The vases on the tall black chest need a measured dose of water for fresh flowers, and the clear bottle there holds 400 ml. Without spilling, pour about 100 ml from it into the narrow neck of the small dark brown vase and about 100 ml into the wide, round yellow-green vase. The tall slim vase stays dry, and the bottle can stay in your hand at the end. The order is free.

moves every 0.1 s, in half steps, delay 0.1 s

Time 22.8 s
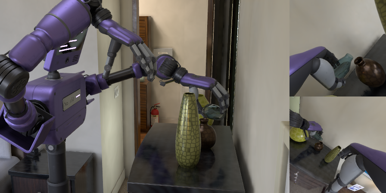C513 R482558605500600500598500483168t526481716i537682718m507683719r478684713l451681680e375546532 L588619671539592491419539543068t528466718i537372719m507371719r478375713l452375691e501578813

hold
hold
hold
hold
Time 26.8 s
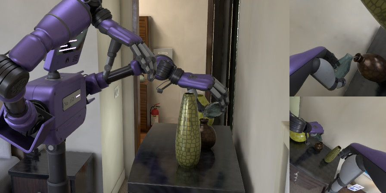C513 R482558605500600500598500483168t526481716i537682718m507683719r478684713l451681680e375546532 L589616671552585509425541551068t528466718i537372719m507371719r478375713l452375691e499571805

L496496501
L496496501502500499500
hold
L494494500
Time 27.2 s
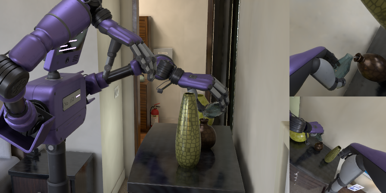C513 R482558605500600500598500483168t526481716i537682718m507683719r478684713l451681680e375546532 L589616671552585510425540552068t528466718i537372719m507371719r478375713l452375691e499571804

L494494502501500498500
L494494502
L494494502
hold
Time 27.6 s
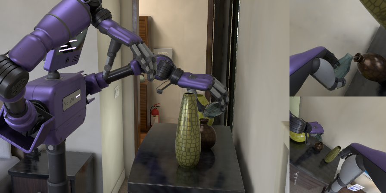C513 R482558605500600500598500483168t526481716i537682718m507683719r478684713l451681680e375546532 L589616671553584510425541552068t528466718i537372719m507371719r478375713l452375691e499571804

hold
hold
hold
L497504503493500504500
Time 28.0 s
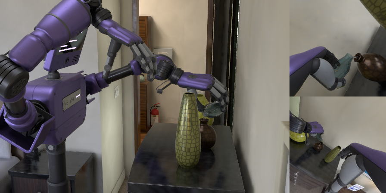C513 R482558605500600500598500483168t526481716i537682718m507683719r478684713l451681680e375546532 L589616671553584510425541552068t528466718i537372719m507371719r478375713l452375691e499571804

L497512505484500510500
L500516506481500513500
L502512506481500513500
L499508504485500512500
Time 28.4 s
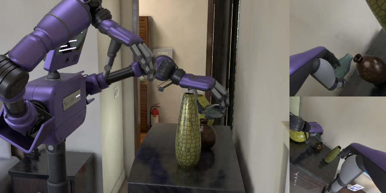C513 R482558605500600500598500483168t526481716i537682718m507683719r478684713l451681680e375546532 L589620672545589499421540547068t528466718i537372719m507371719r478375713l452375691e501577810

L494500500489500507500e508526498
L494496500495498503500
hold
hold
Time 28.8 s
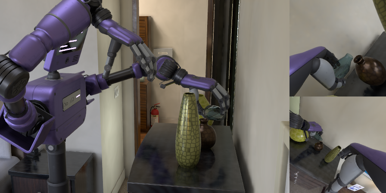C513 R481558605500600500598500483168t526481716i537682718m507683719r478684713l451681680e375546532 L589621671541591494419539544068t528466718i537372719m507371719r478375713l452375691e501578812

L496496501501500498500
hold
L494496502
hold
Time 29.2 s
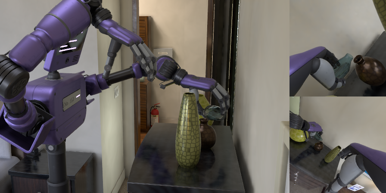C513 R482558605500600500598500483168t526481716i537682718m507683719r478684713l451681680e375546532 L589621671542591495420540544068t528466718i537372719m507371719r478375713l452375691e501578812

hold
hold
hold
hold
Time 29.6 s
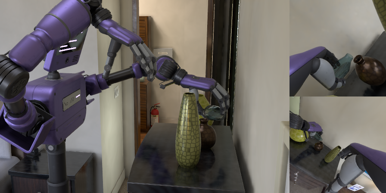C513 R482558605500600500598500483168t526481716i537682718m507683719r478684713l451681680e375546532 L589621671542591495420540544068t528466718i537372719m507371719r478375713l452375691e501578812

hold
hold
hold
hold
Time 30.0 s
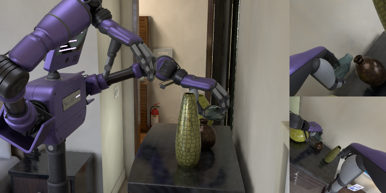C513 R482558605500600500598500483168t526481716i537682718m507683719r478684713l451681680e375546532 L589621671542591495420540544068t528466718i537372719m507371719r478375713l452375691e501578812

hold
hold
hold
hold
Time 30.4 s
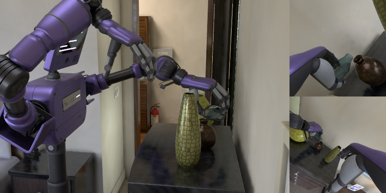C513 R482558605500600500598500483168t526481716i537682718m507683719r478684713l451681680e375546532 L589621671542591495420540544068t528466718i537372719m507371719r478375713l452375691e501578812

hold
hold
hold
hold
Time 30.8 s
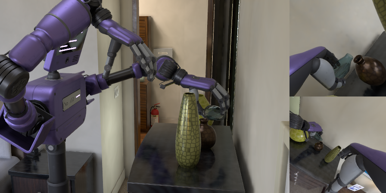C513 R482558605500600500598500483168t526481716i537682718m507683719r478684713l451681680e375546532 L589621671542591495420540544068t528466718i537372719m507371719r478375713l452375691e501578812

hold
hold
hold
hold
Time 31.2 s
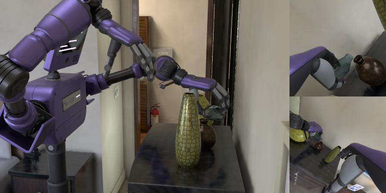C513 R482558605500600500598500483168t526481716i537682718m507683719r478684713l451681680e375546532 L589621671542591495420540544068t528466718i537372719m507371719r478375713l452375691e501578812

hold
hold
hold
hold
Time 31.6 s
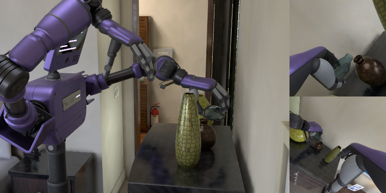C513 R482558605500600500598500483168t526481716i537682718m507683719r478684713l451681680e375546532 L589621671542591495420540544068t528466718i537372719m507371719r478375713l452375691e501578812

hold
hold
hold
hold
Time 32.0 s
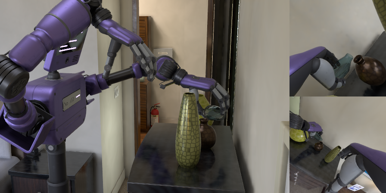C513 R482558605500600500598500483168t526481716i537682718m507683719r478684713l451681680e375546532 L589621671542591495420540544068t528466718i537372719m507371719r478375713l452375691e501578812

hold
hold
hold
hold
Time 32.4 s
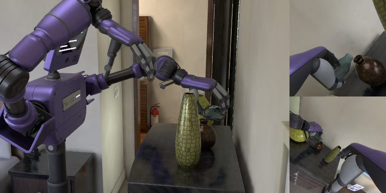C513 R482558605500600500598500483168t526481716i537682718m507683719r478684713l451681680e375546532 L589621671542591495420540544068t528466718i537372719m507371719r478375713l452375691e501578812

hold
hold
hold
hold
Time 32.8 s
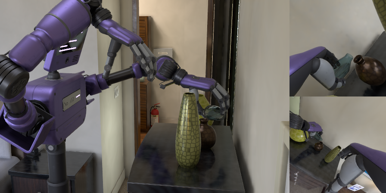C513 R482558605500600500598500483168t526481716i537682718m507683719r478684713l451681680e375546532 L589621671542591495420540544068t528466718i537372719m507371719r478375713l452375691e501578812

hold
hold
hold
hold
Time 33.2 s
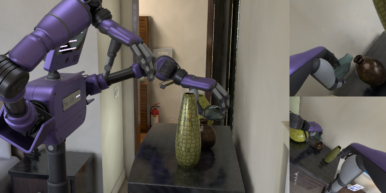C513 R482558605500600500598500483168t526481716i537682718m507683719r478684713l451681680e375546532 L589621671542591495420540544068t528466718i537372719m507371719r478375713l452375691e501578812

hold
hold
hold
hold
